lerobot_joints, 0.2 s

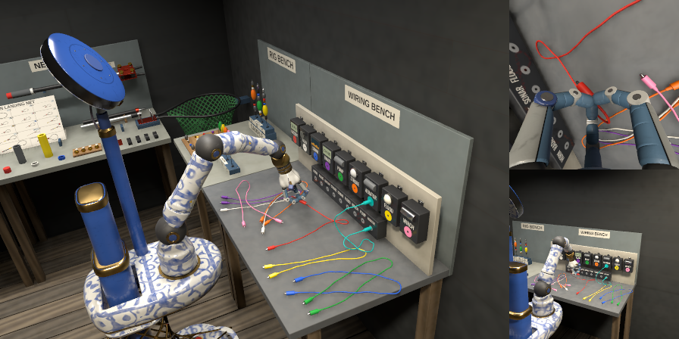R joints 5 28 22 93 -29 51 -102, 597 51 915, 26 -16 -95, -63 72 -29, 1, tips 0 -9 130, 8 2 134, -8 1 133. Torso joints 439. Base. Camera -45 -1334 1930, 28 83 -49, 92 -37 -10
{"j1.pos": 5.3, "j2.pos": 28.0, "j3.pos": 21.9, "j4.pos": 93.3, "j5.pos": -29.4, "j6.pos": 51.3, "j7.pos": -101.6, "grip.pos": 1, "thumb_x.pos": 0.0, "thumb_y.pos": -8.9, "thumb_z.pos": 129.7, "index_x.pos": 8.3, "index_y.pos": 1.6, "index_z.pos": 133.6, "middle_x.pos": -8.4, "middle_y.pos": 1.2, "middle_z.pos": 133.5, "t1.pos": 439.2, "forward.pos": 0.0, "left.pos": 0.0, "turn_left.pos": 0.0}

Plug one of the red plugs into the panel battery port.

{"j1.pos": 2.2, "j2.pos": 29.8, "j3.pos": 22.8, "j4.pos": 93.8, "j5.pos": -38.8, "j6.pos": 44.2, "j7.pos": -110.0, "grip.pos": 1, "thumb_x.pos": 0.0, "thumb_y.pos": -1.4, "thumb_z.pos": 125.1, "index_x.pos": -10.6, "index_y.pos": -6.4, "index_z.pos": 117.6, "middle_x.pos": 10.0, "middle_y.pos": -5.8, "middle_z.pos": 118.4, "t1.pos": 439.2, "forward.pos": 0.0, "left.pos": 0.0, "turn_left.pos": 0.0}
